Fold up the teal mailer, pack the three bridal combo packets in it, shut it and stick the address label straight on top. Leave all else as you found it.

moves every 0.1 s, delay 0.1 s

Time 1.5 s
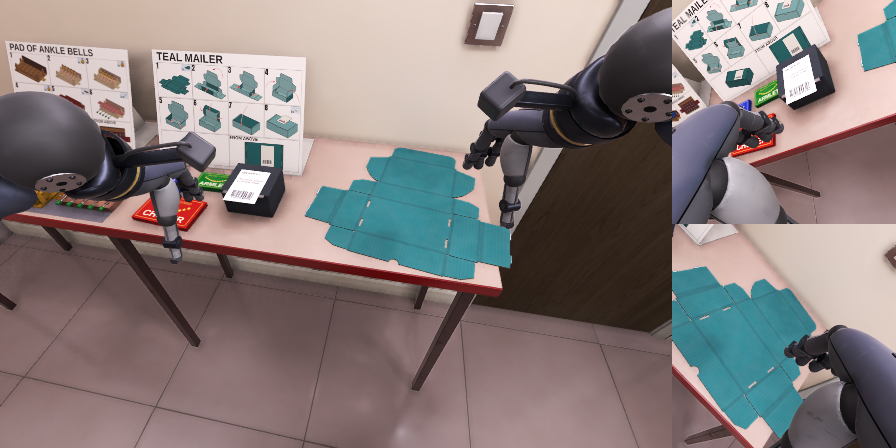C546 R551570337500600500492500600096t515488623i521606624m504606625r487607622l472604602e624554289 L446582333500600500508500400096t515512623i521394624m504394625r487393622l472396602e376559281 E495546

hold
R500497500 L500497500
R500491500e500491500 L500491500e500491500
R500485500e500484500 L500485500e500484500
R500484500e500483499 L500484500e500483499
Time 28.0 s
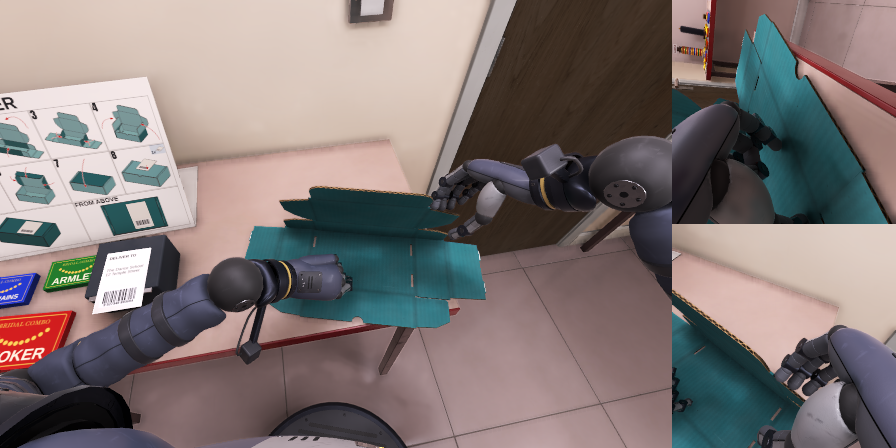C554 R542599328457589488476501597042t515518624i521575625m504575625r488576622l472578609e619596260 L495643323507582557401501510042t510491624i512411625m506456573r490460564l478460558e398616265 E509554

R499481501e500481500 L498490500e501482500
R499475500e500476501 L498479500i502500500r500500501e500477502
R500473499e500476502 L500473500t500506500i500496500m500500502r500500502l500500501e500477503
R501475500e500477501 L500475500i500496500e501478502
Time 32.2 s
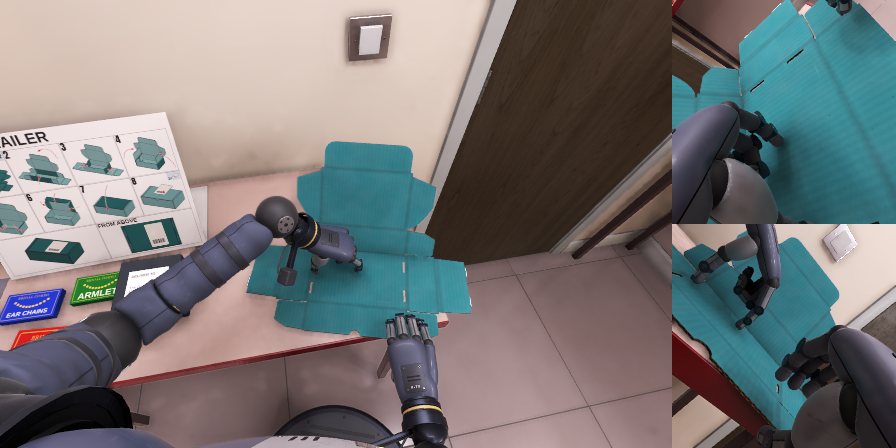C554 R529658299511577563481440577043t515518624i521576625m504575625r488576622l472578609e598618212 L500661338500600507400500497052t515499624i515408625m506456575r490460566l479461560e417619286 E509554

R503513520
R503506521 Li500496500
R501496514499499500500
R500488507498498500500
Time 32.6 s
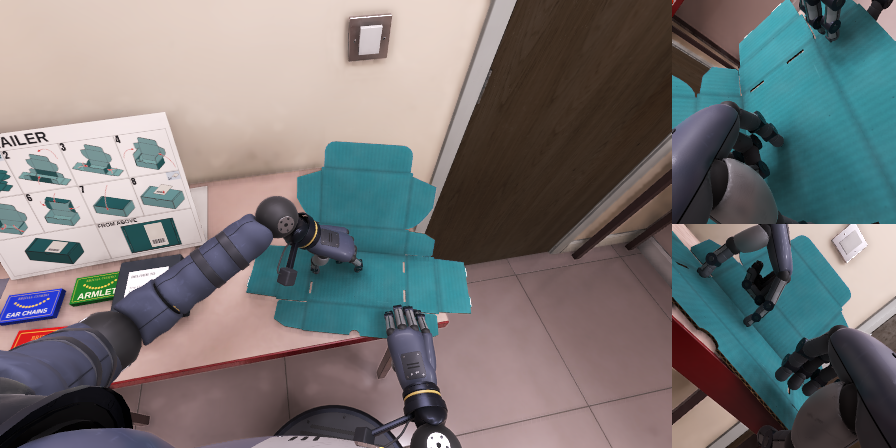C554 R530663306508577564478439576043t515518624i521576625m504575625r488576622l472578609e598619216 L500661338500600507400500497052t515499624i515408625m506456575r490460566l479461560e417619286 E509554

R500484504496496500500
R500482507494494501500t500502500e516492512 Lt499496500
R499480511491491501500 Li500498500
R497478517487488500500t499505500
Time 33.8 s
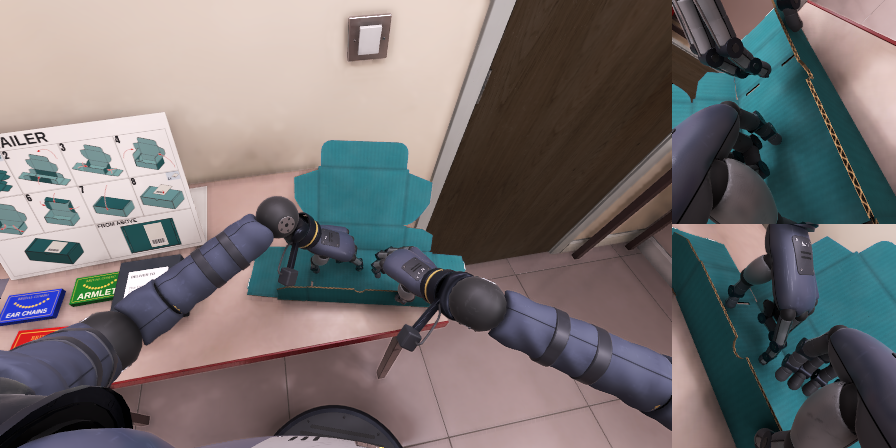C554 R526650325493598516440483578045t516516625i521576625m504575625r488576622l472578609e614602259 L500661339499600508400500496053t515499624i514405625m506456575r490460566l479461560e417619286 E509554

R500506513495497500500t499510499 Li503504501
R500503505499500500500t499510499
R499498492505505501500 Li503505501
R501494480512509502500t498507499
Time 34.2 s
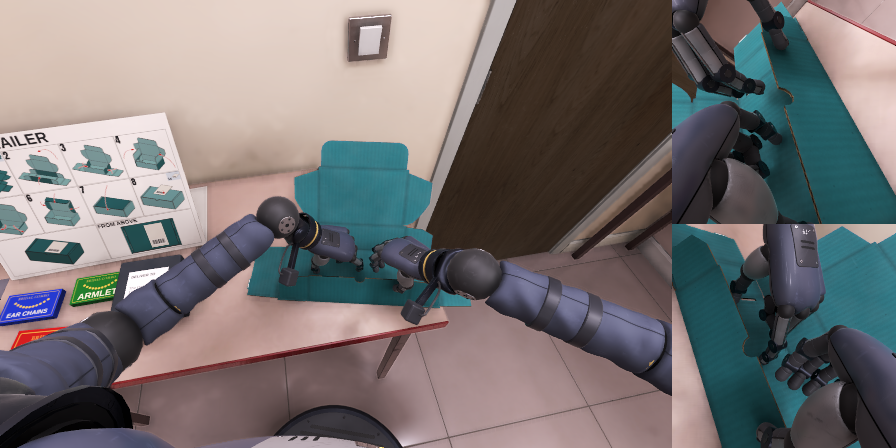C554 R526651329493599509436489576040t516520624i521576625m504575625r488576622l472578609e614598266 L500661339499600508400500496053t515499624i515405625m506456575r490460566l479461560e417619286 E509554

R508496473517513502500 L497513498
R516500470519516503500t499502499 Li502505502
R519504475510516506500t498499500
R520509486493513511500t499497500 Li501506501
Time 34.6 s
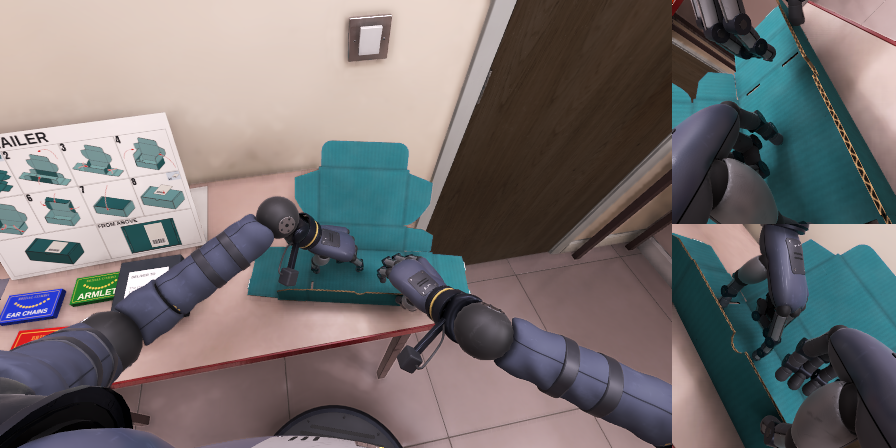C554 R529649319493595531450469581034t515526623i521576625m504575625r488576622l472578609e616606246 L500661339500600508400500496053t515499624i515406625m506456575r490460566l479461560e417619286 E509554

R521513496481511515500t499495501
R521515499476511517500t500494501 Lt500495501
R516511499481508513500t501495501e514482506
R508505500490504506500 Li502506501
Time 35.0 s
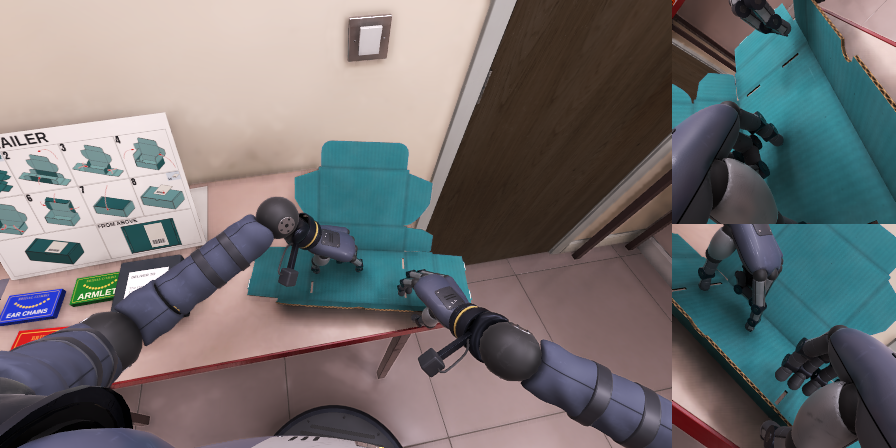C554 R537653313478596515471479593039t514521624i521576625m504575625r488576622l472578609e621601238 L501661338500600507400500496053t515500624i515407625m506456575r490460566l479461560e417619286 E509554

Lt500493501
Lt500493500
R500501502500500500500
R500501502 Lt500493500
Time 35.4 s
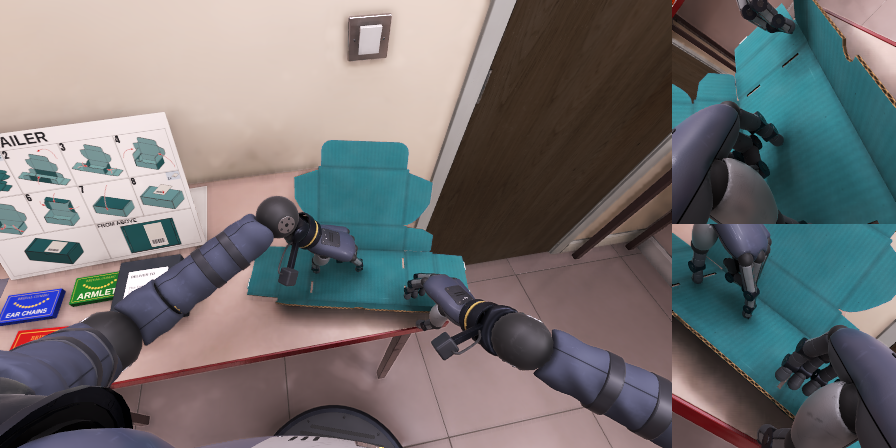C554 R539654313473596507475486596042t515519625i521576625m504575625r488576622l472578609e623598240 L501661338500600508400500496053t515500625i515407626m506456575r490460566l479461560e417619286 E509554

Li502507500
hold
Lt500492501
R498502501
hold
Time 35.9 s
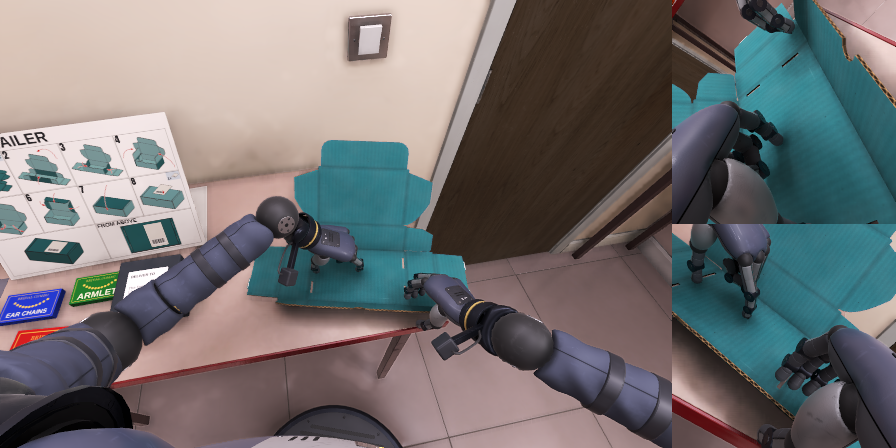C554 R539654313473596507475486596042t515519625i521576625m504575625r488576622l472578609e623598240 L500661338500600508400500496053t515500624i515407625m506456575r490460566l479461560e417619286 E509554

Li501508501
Lt500491501
Li501508502
R501502503499500501500t500496500i500503500m500504500r500503500l500503500
R508507513492502509500t500488500i500512500m500512500r500512500l500512500e506489511 Lt501491501i502509502
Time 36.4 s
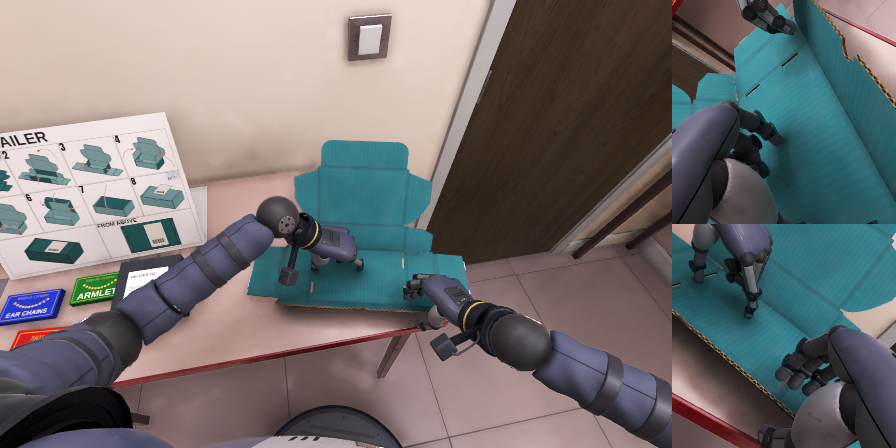C554 R539654313473596507475486596042t515519625i521576625m504575625r488576622l472578609e623598240 L500661338500600508400500496053t515500624i515407625m506456575r490460566l479461560e417619286 E509554

R516512525486505517500t500483500i500516500m500516500r500516500l500513499e510480521
R521512531484507520500e509479523 Li502509501
R520507521490511513500l500505498e505491506
R517501511496514505500l500503499
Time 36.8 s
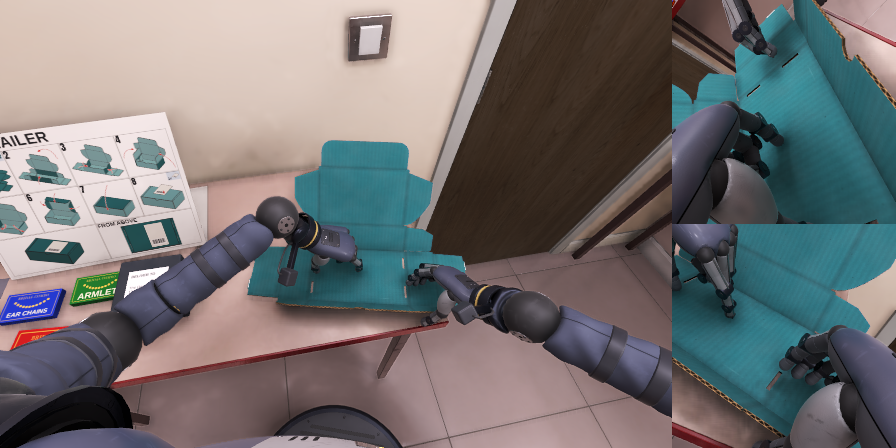C554 R543658320455589494483497598073t515503625i521591625m504590625r488591622l472591609e626592246 L501661338500600508400501496053t515500624i515407626m506456575r490460566l479461560e417619286 E509554

R508496513499512501500 Li501509500
R500492522500508499500 Lt501490500
R487492523500506493500
R477493518499506486500t501502500
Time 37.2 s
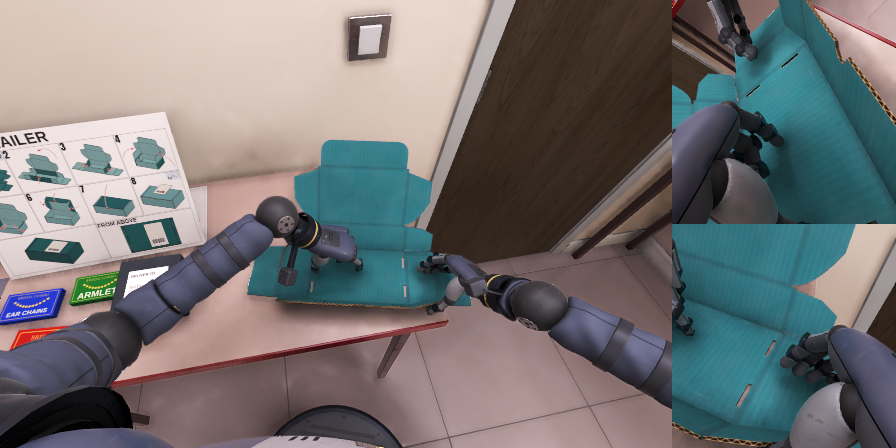C554 R547656327450587500499500600077t514500624i521592625m504592625r488593622l472594608e625594246 L500661339500600508400500496053t514500624i515408625m506456575r490460566l479461560e417619286 E509554

R470495510499504482500 Lt501489501
R467497505500501480500
R462501500500495479500 Lt501488501
R461504497500490480500t506501500
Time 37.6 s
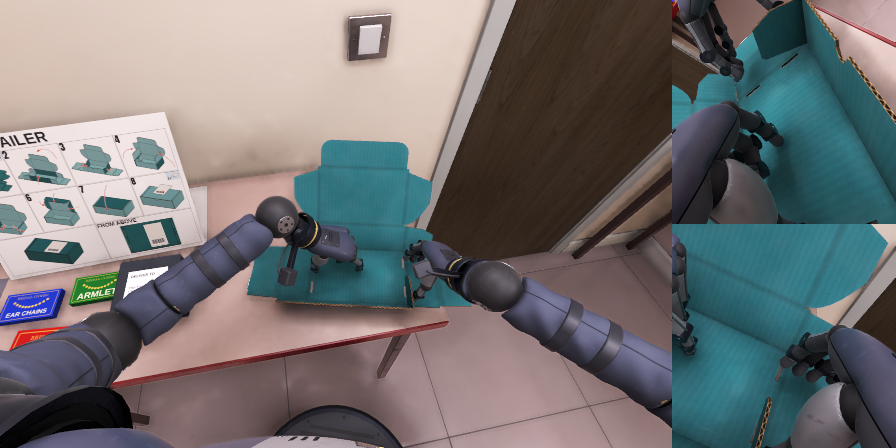C554 R538654331472596501504500600076t511501624i521592625m504592625r488593622l472594607e614604256 L500661338500600508400501497053t515500624i515408625m506456575r490460566l479461560e417619286 E509554

R474503498500492487500t506500500
R494501500500498497500
R521500503500505511500e521489484 Li501509501
R542500504500510522500t501499500
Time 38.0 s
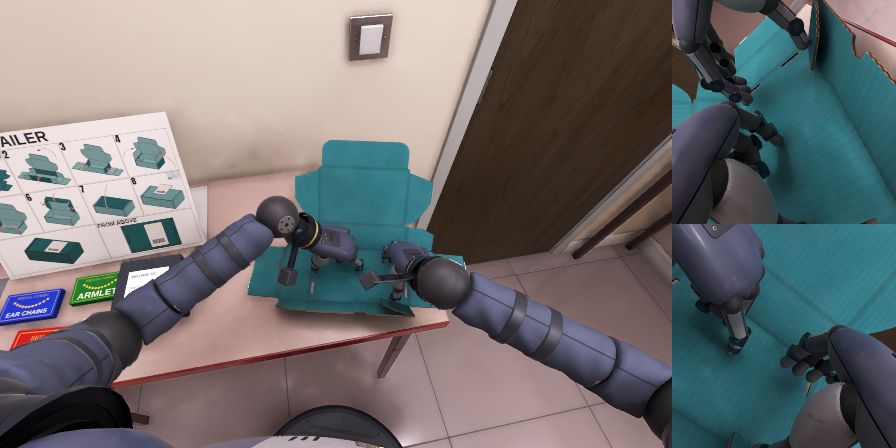C554 R529655330490599500495500600074t516503624i521592625m504592625r488593622l472594607e605609264 L501661338500600507400500497052t515499624i515408625m506456575r490460566l479461560e418619286 E509554

R553501503499507528500t500498500
R554502504500502528500t499498500 Lt502489501
R553503520501498518500t498499500
R548506536500495507500 Li501508502
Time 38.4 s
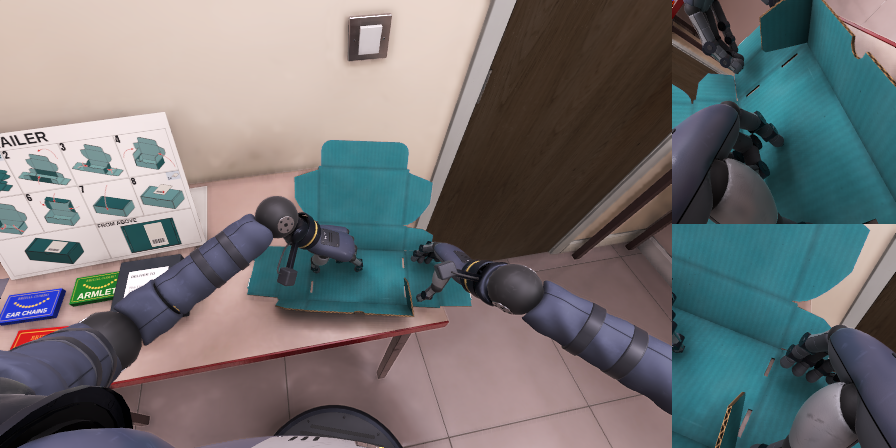C554 R544655331460592501504501600075t517502624i521592625m504592625r488593622l472594607e622597249 L500661339500600508400500497052t515499624i515408625m506456575r490460566l479461560e417619286 E509554

R534506538500492502500
R520507530500491500500e501481529
R507509523500491500500 Lt503488502i501507501
R497509520500491500500
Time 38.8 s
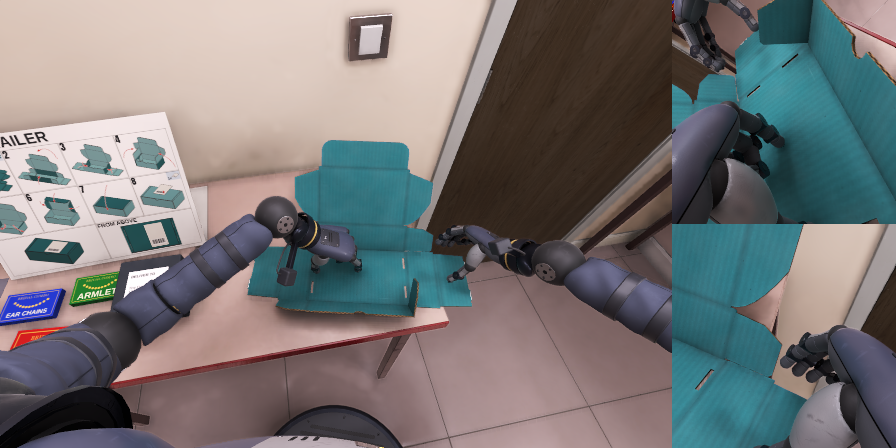C554 R562657343450587497494500600076t515501624i521592625m504592625r488593622l472594607e626587257 L501661338501600508400501497051t515499624i515409626m506456575r490460566l479461560e417619285 E509554

R484506513500489500500 Li500507500
R475501505500488500500
R478496491500496499500 Li500506500
R484493478500506499500 Lt504488500
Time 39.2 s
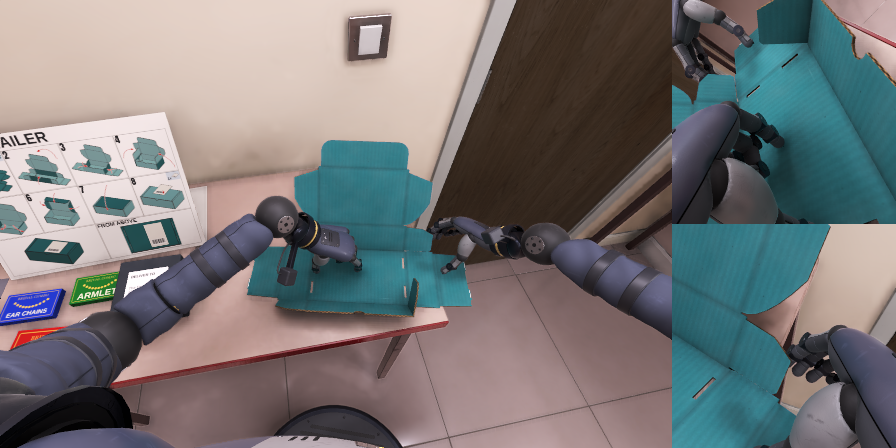C554 R558659349451587491480500598076t515501624i521592625m504592625r488593622l472594607e621588266 L500661338500600508400500497051t515499625i515409626m506456575r490460566l479461560e417619286 E509554

R484493478500509496500
R479495486500509493500i501499500e496517487 Li501506500
R477495495501509491500e488526490 Lt504489500
R473496498501510488500e480530499 Li501505500
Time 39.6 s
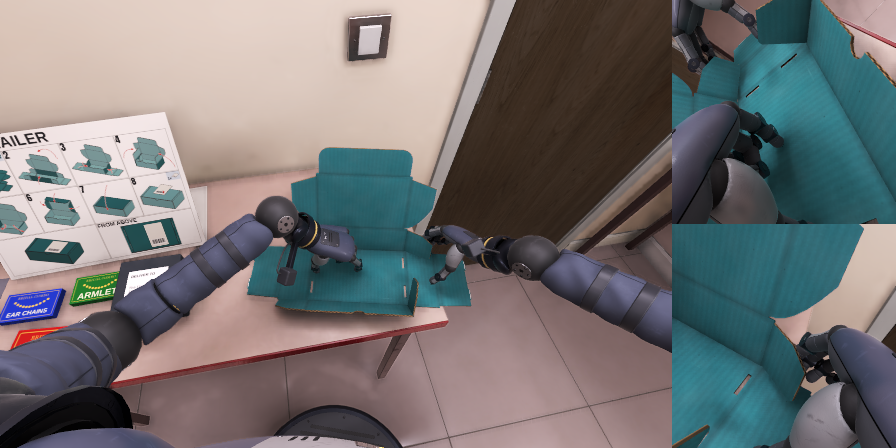C554 R549656341456590494488500599076t515501624i520593625m504592625r488593622l472594607e623590261 L500661339500600508400500497051t515499625i515409625m506456575r490460566l479461560e417619286 E509554

R466497500500511482500e468533514
R462499504500511479500e458533527
R461502508499510480500i503500501e452527534
R471503509499507485500
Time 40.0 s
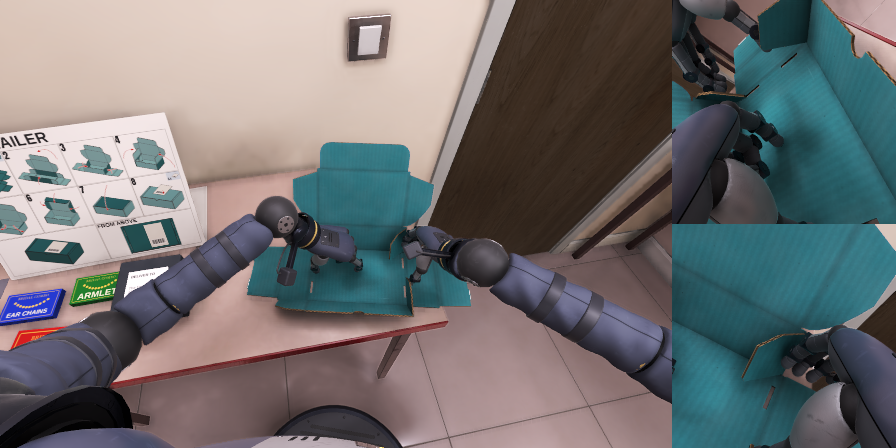C554 R537655340477597501504500600076t515501624i520591625m504592625r488593622l472594607e611603265 L500661339500600508400500497052t515499624i515408625m506456575r490460566l479461560e417619286 E509554

R486502506 Li500506501
R501498498499499500500 Lt504489501
R512491491500497505500
R515482489500496507500i499501499
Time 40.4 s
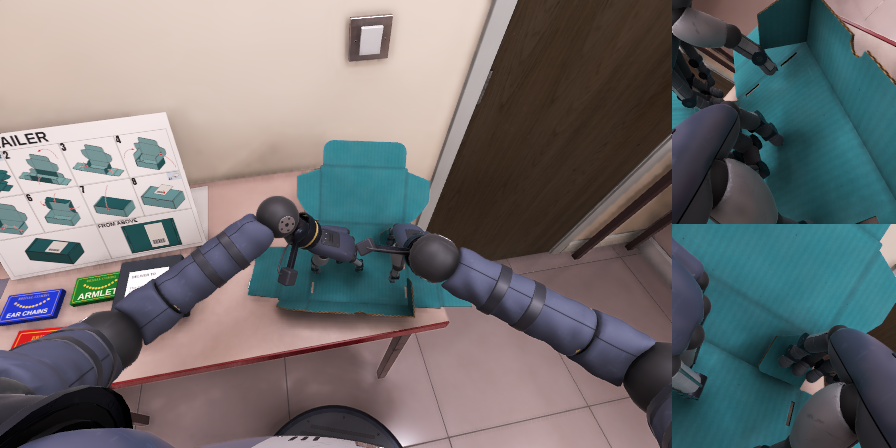C554 R531655341489599501510500599076t515501624i522592626m504592625r488593622l472594607e602607271 L501661338500600508400500497051t515498624i515407625m506456575r490460566l479461560e418619286 E509554

R513473494500496507500 Li500506501
R508475499500497505500
R504487501
hold
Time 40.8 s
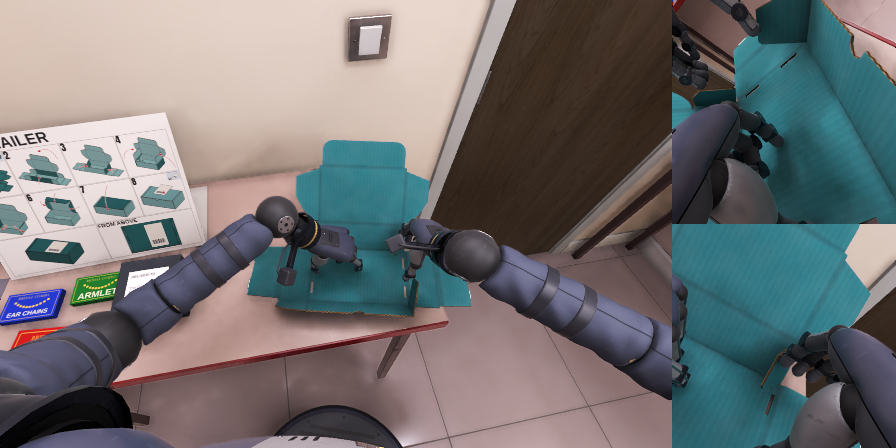C554 R536645338480598502505499600076t515501624i521592625m504592625r488593622l472594607e611602267 L500661339500600508400500497051t515499624i515408625m506456575r490460566l479461560e417619286 E509554

Li501506501
hold
hold
R496501491501493499500t500505500i500494500m500496500r500496500l500496501
R491500478503485497500t500513500i500486500m500488500r500489500l500489502
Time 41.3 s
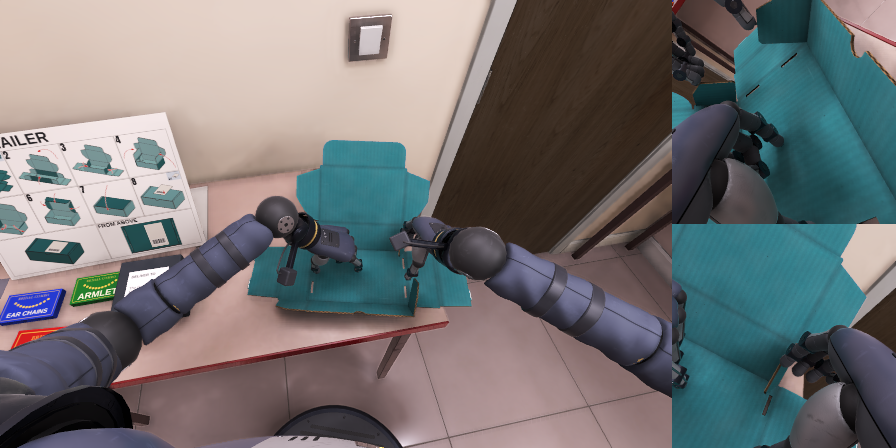C554 R536644338480598501505500600076t515501624i521593625m504592625r488593622l472594607e612601266 L500661339500600508400500497051t515498624i515408626m506456575r490460566l479461560e417619286 E509554

R487500466504478496500t500513500m500488500r500488500l500488501e514491489
R485499459505473495500t500512500m500488500r500488500l500494500e516488489 Li500505501
R484501456506471494500t500503500i500495500m500495500r500495500l500496500
R484505458506472494500t500502500m500496500r500496500l500496500 Lt504490501
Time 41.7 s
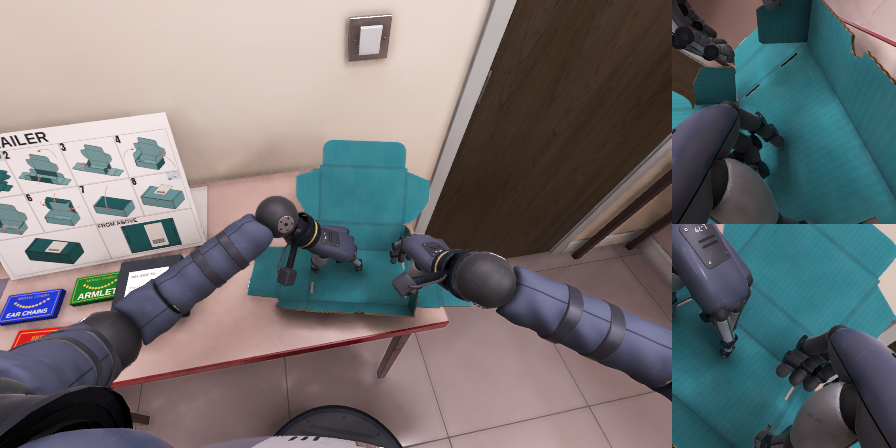C554 R531643324485599502475494597050t515515624i521579625m504579625r488580622l472582609e617598262 L500661339500600508400500497051t515498624i515408626m506456575r490460566l479461560e417619286 E509554

R489524471506480497500t500501500i500499500m500499500
R495540487504490500500t501515498i499493499m500495499
R499533505491494497500t500503500i500498500m500499500 Li500505500
R499514520478495492500t500499500i500500501m500501500
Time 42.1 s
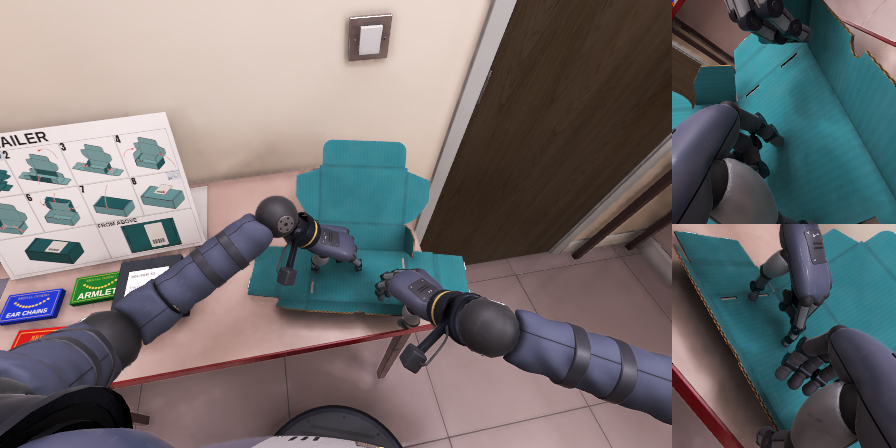C554 R527652311489599508448488584040t515520624i521575625m504575625r488576622l472578609e619599256 L500661339500600508400500497051t515498624i515408626m506456575r490460566l479461560e417619286 E509554

R498502530471495489500t499494501i500503501 Lt504490501
R497501529471495488500m500501500
R498502523480497492500t499500500
R500506515
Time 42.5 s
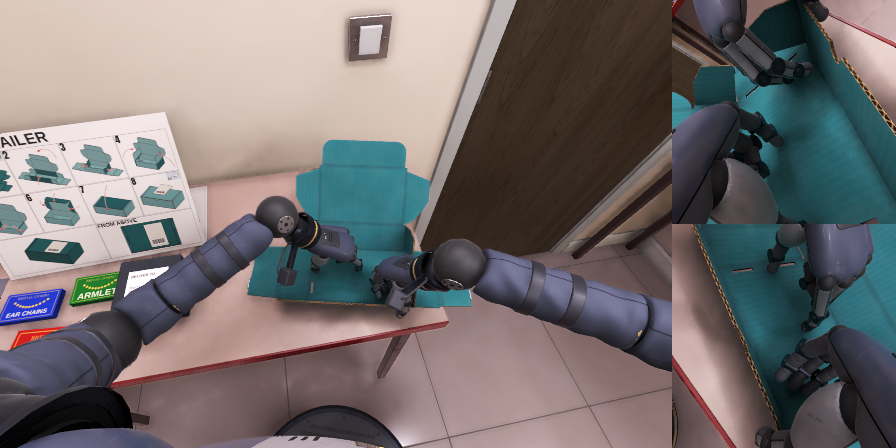C554 R527656318504596472443525578045t516516625i521575626m504576625r488576622l472578609e610594277 L500661338500600508400500497051t515499624i515408625m506456575r490460566l479461560e417619286 E509554

R501512508t499503500
R501515504t499503500
R501512503t498504500
R501508502 Li501504501
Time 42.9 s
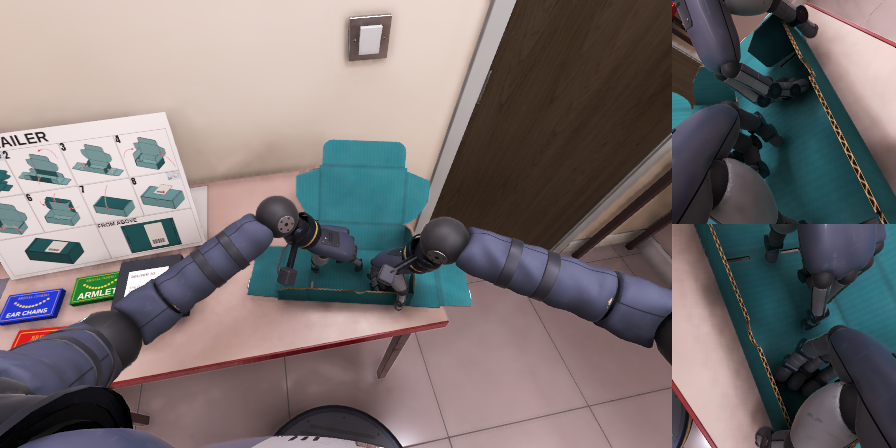C554 R526659322507594466443532576043t516516625i521575626m504574624r488575621l472578609e606595281 L500661339500600508400500497051t515498625i515408625m506456575r490460566l479461560e417619286 E509554

Rm500503501
Rr500504501 Lt504491501
Rt500503500m500505502 L498512500
Ri500503500m499505502r499505501 L496502500497498500500
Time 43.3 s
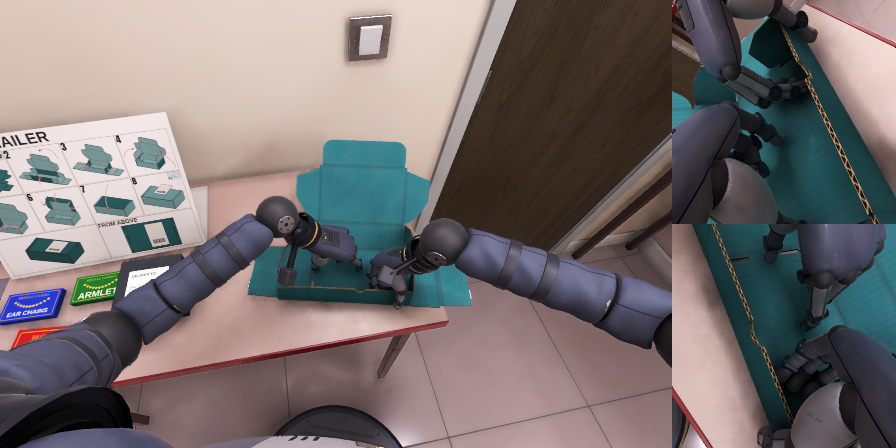C554 R526659323506594467443531576040t515518625i521574625m504572624r488573621l472578609e606595281 L500661339500600508400500497051t515498625i515408626m506456575r490460566l479461560e417619286 E509554

Rm499506502 L494489500494496499500t504492500
Rt500503499i500504500r499506501 L488481502488491496500i501504500
Rm499508502r499507501 L481480505481485493500t499505499i500498499
Rm499508503r499507501 L478486505476481492500t497508499i500496499
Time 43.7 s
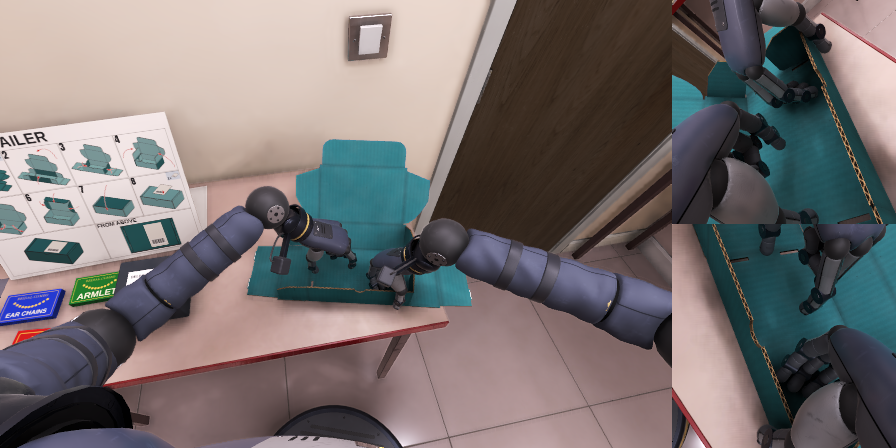C554 R526659322506594467442531576039t515519624i521574625m504572624r488573621l472578609e606595280 L496655338503600495401502487041t519490625i516412626m506456575r490460566l479461560e415618286 E509554

Ri500504501m499508503r499508501 L477490504475481492500t497508500
Rm499509503 L476492504476481493500e491501490
Rt499501500r500508502e499498502 L474493503477480493500
Rm500510503r500508502 L471495500481476493500
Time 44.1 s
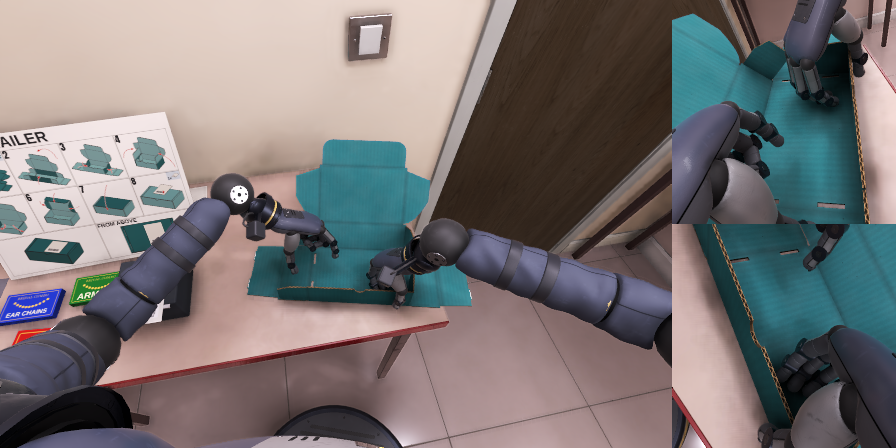C554 R526659322506594467443531576039t515520624i521574625m504573624r487574621l472578609e606595280 L487650338521591464409504458052t515499625i516408625m506456575r490460566l479461560e411617284 E509554

Rm500511503r500508502 L467497497486473495500
L467500492492471497500
Rt499500500i500504500m499512503r499509502 L471503489497470499500
Rt499500501 L479506485499469500500
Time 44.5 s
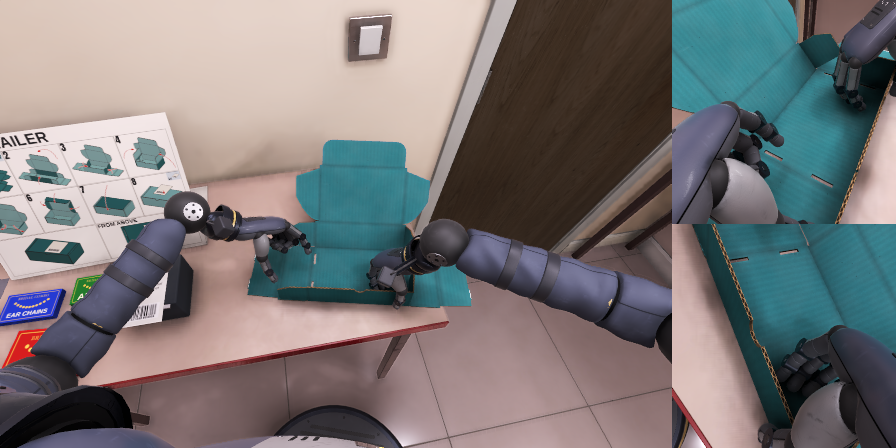C554 R526659322506594467443531576039t515519624i521575625m504573625r488574621l472578609e607594281 L475649335543582462433500426052t515499625i516408625m506456575r490460566l479461560e402617270 E509554

Ri500504500m499513503 L486507483500469500500e495504440
Rr499510502 L492507485500474500500
Rm499514503 L496506489500481500500
Rt500501500 L499504495500490500500
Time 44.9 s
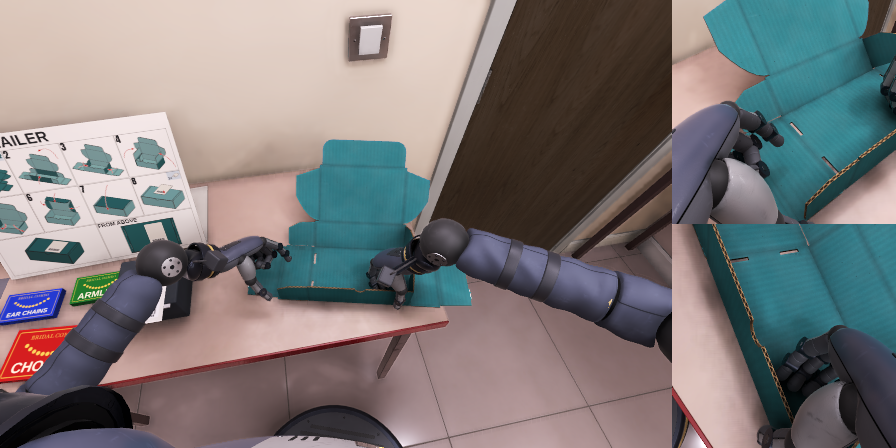C554 R526659322507594467443531576042t515518625i521577625m504574625r487575622l472578609e607594281 L469651329555582482469500405052t515499625i516408625m506456575r490460566l479461560e398618247 E509554

Ri500502501m499514503
hold
Ri500501501r500510501
Rt500501499m499515503
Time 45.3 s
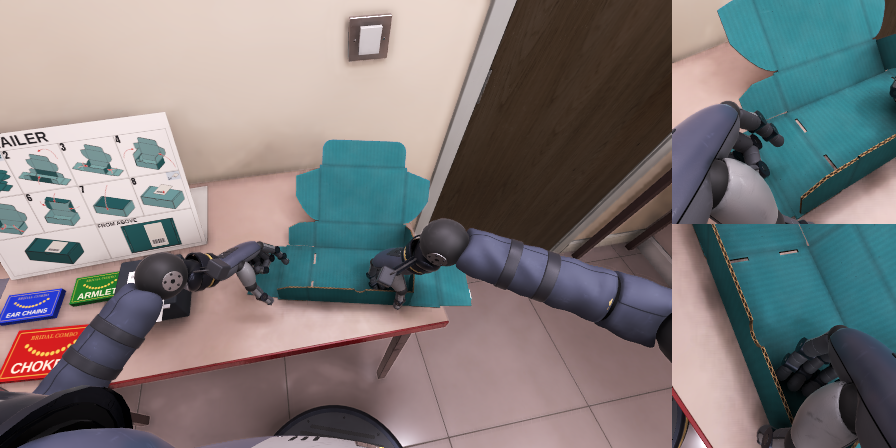C554 R526659322506594467443531576042t515518625i521576626m504574625r487575622l472578609e607594281 L469651328556582485474501403052t515499625i516408625m506456575r490460566l479461560e399619241 E509554

hold
Ri500501500 L500501503
Rm500515503 L500502504
Rt499500500m500516503
hold
Ri500500499r499509501
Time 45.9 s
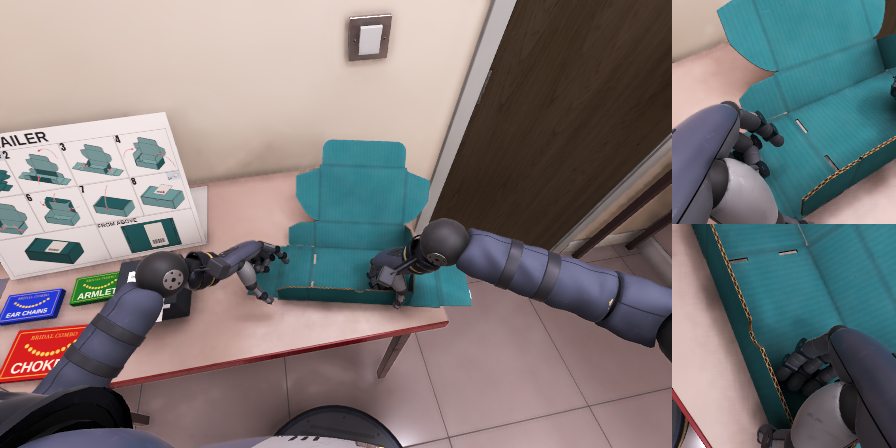C554 R526659322506594467443531576042t515518624i521576626m504574625r488576622l472578609e607594281 L469651328555582485474501404052t515499625i516408625m506456575r490460566l479461560e399619241 E509554

hold
Rm499517502 L503503502499497500500
Ri500499500 L513510504499491500500
L520514508500488500500
Rm500518503r498509501 L516509518500490500500
